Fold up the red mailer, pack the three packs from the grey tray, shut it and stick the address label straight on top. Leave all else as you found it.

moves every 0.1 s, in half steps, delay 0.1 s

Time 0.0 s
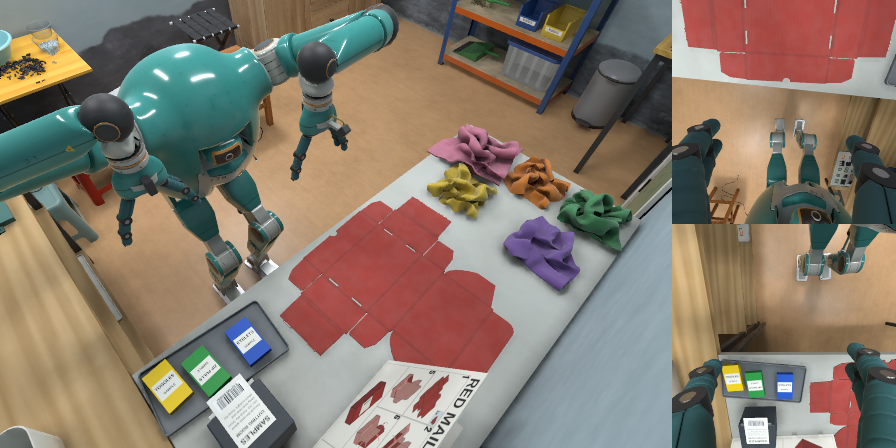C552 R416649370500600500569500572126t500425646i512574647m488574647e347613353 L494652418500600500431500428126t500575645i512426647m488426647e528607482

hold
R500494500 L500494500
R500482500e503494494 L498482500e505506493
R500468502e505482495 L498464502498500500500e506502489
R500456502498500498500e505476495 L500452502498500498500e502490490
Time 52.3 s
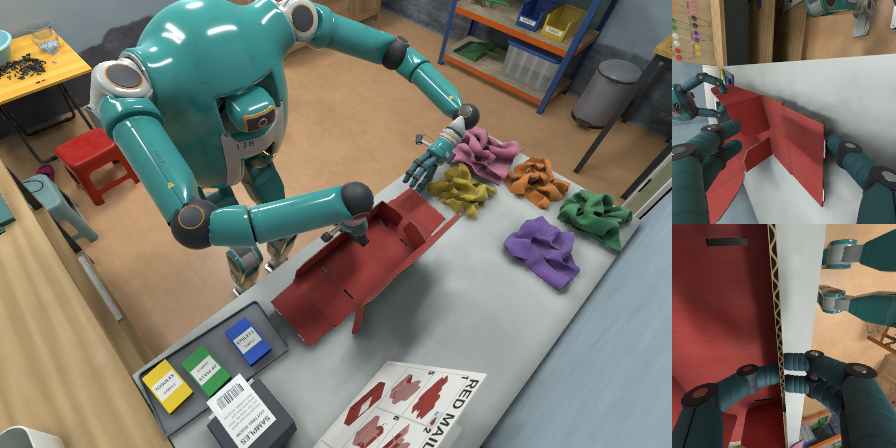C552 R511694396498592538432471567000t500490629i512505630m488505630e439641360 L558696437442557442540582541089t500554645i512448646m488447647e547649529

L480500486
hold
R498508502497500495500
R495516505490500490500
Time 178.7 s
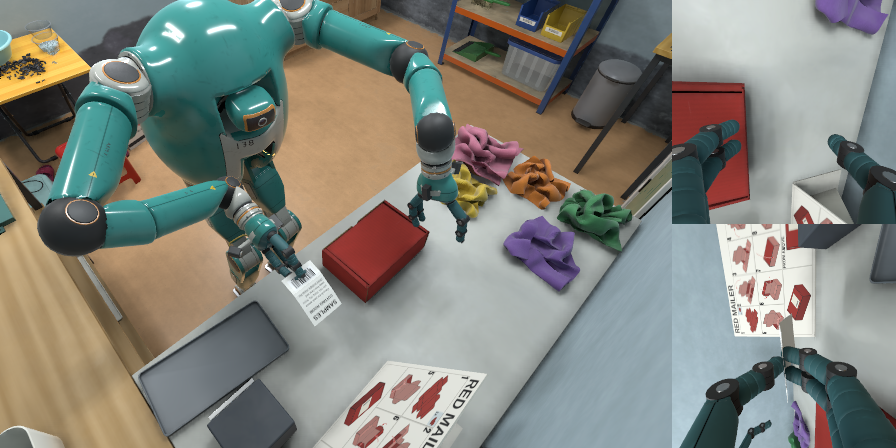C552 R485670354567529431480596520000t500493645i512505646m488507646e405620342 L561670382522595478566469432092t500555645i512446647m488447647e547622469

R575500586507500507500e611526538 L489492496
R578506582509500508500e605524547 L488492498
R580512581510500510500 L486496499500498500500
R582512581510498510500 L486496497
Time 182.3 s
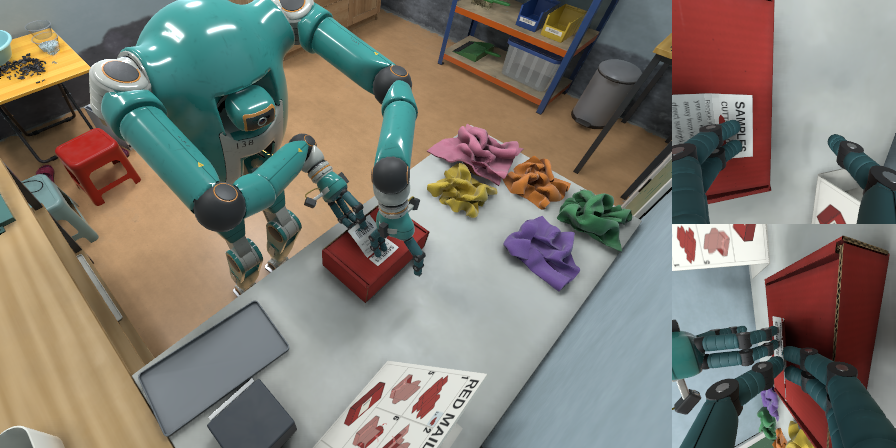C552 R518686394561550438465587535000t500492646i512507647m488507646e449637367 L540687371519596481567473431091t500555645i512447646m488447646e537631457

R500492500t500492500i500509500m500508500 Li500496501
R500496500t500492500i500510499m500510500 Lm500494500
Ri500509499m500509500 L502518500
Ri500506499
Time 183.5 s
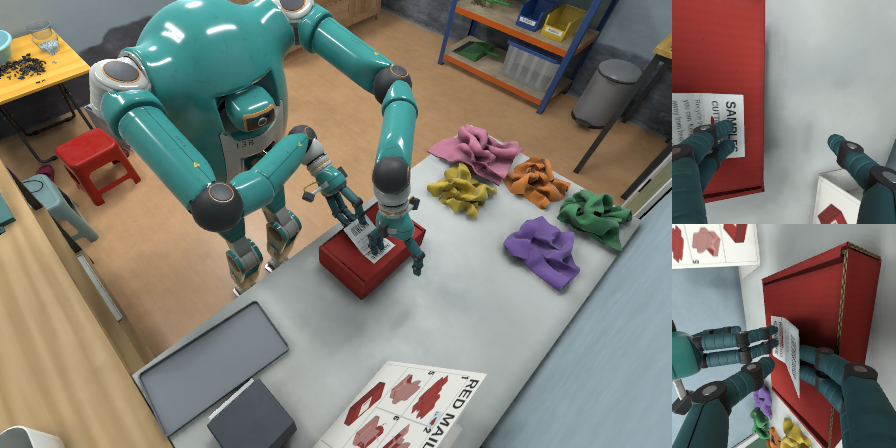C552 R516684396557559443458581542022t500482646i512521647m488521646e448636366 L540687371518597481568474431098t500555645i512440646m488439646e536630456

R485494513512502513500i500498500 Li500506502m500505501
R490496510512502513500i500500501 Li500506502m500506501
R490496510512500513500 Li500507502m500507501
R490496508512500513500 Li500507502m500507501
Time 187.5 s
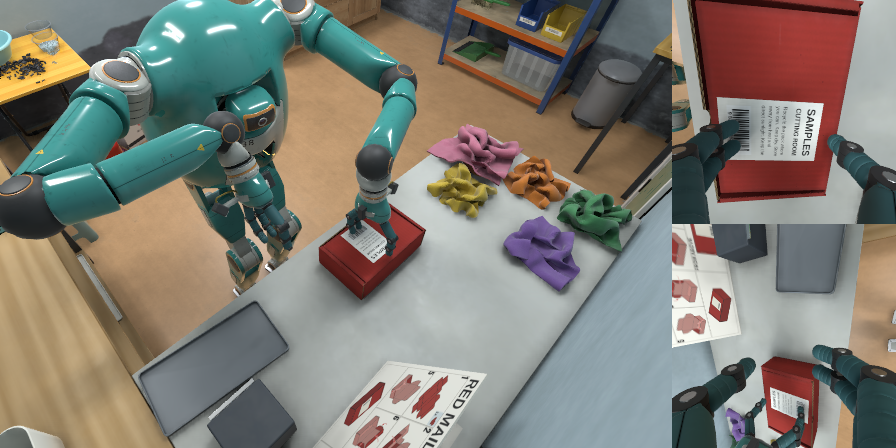C552 R472660366533588466438547563059t500461646i512537646m488538646e393608342 L526690387507599492569489428092t500555645i512445647m488446647e541634464

L500522500i500501500
L500506500
L500480500
L508454510m500499500
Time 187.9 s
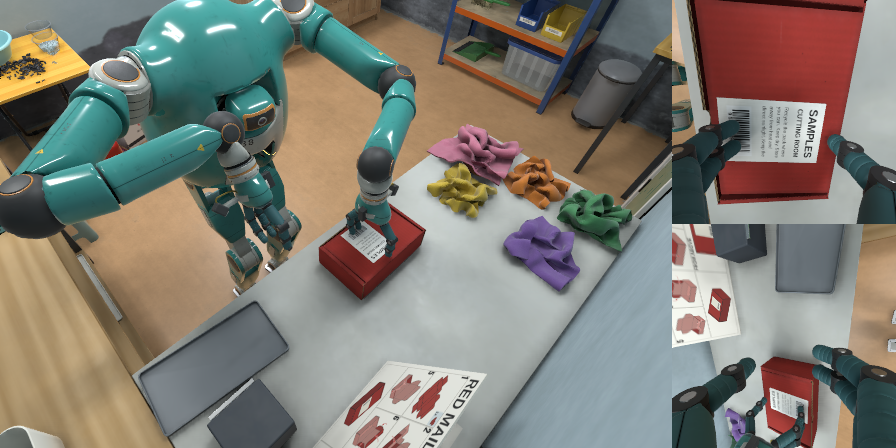C552 R472661366532588466438547563059t500461646i512537646m488538646e393608342 L526690388506600494569492428091t500555645i512446646m488447646e540634463

L523442527
L537452548
L549462563
L556464570e537490570
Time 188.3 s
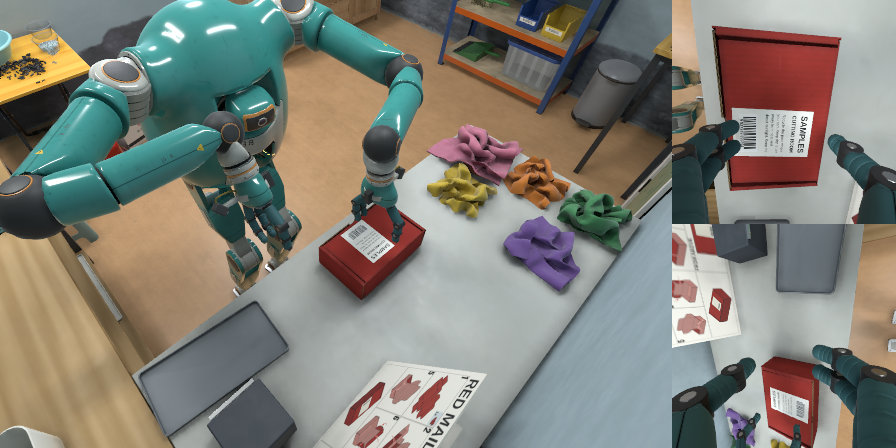C552 R472660366533588466438547563059t500461646i512537646m488538646e393608342 L530680393507599492569489428092t500555646i512446646m488446646e545629469

R500502500 L555464572
L555464574
L555462572
L555466574
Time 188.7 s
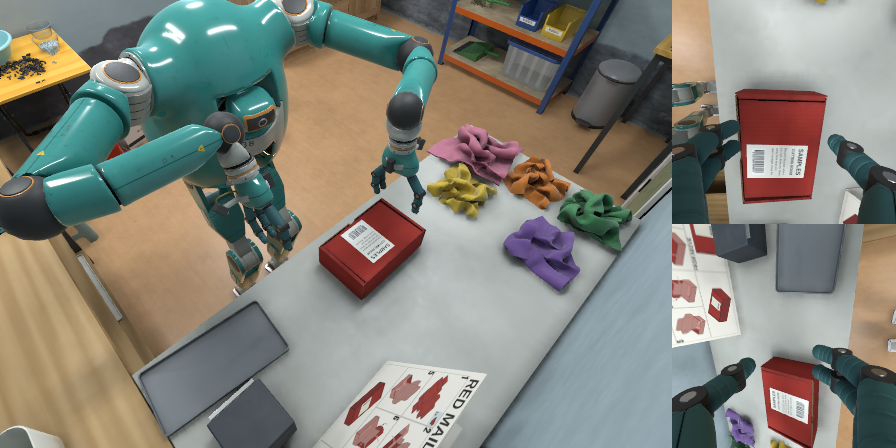C552 R472660366533588466438547563059t500461646i512537646m488538646e393608341 L543671409507599492569489428092t500555646i512446646m488446646e553626485

L557466574
L557466572
L555464572
L542474555
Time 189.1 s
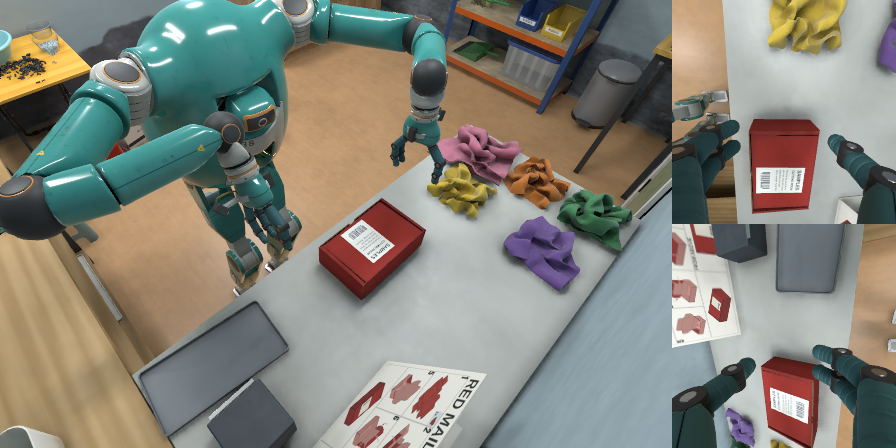C552 R472660366533588466438547563059t500461646i512537646m488538646e393608342 L555663425507599492569489428092t500555646i512446646m488446646e557620502

L520488524
L505498505
hold
hold
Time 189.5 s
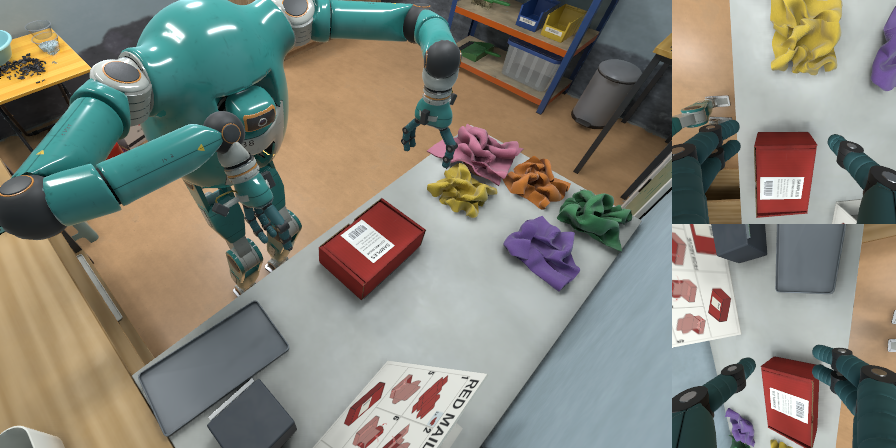C552 R472660366533588466438547563059t500461646i512537646m488538646e393608342 L561660432507599492569490428092t500555646i512446646m488446646e557618510

hold
hold
R498500502
L498500500
hold
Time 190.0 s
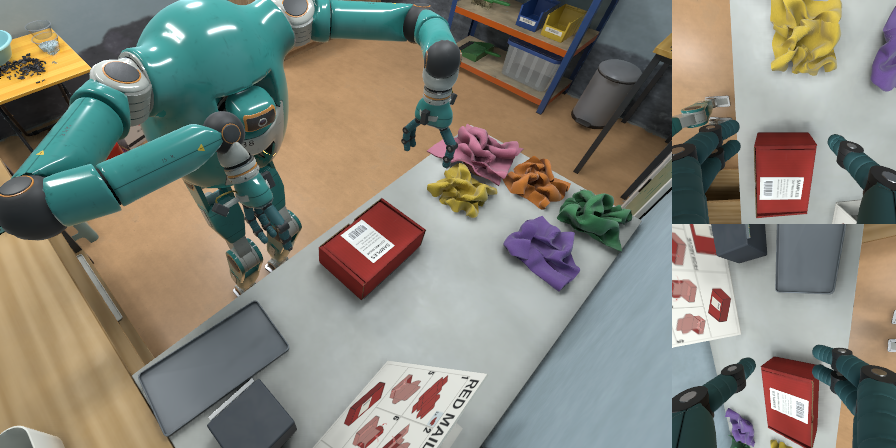C552 R472660366533588466438547563059t500461646i512537646m488538646e393608342 L561660432507599492569490428092t500555646i512446646m488446646e557618509

hold
hold
hold
hold
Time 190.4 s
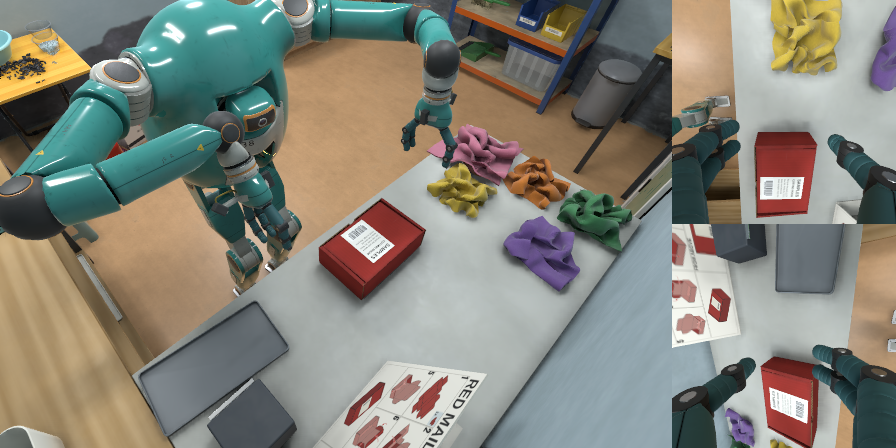C552 R471660366533588466438547563059t500461646i512537646m488538646e393608342 L560660432507599492569490428092t500555646i512446646m488446646e557618509

hold
hold
hold
hold
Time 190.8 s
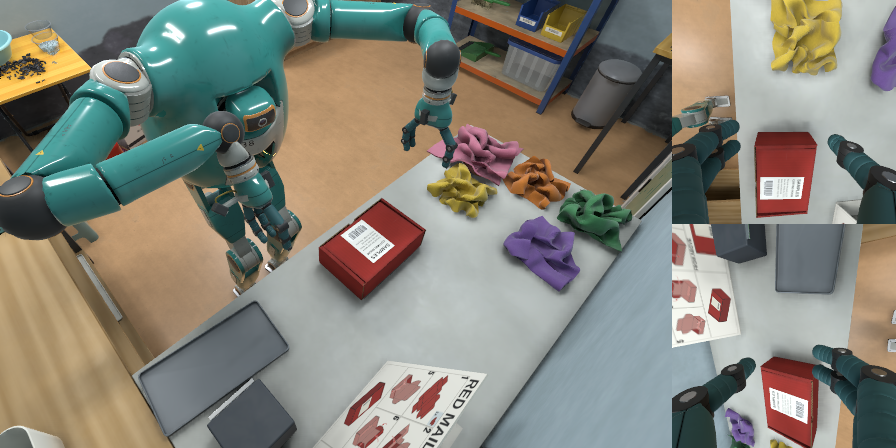C552 R471660366533588466438547563059t500461646i512537646m488538646e393608342 L560660432507599492569490428092t500555646i512446646m488446646e557618509

done
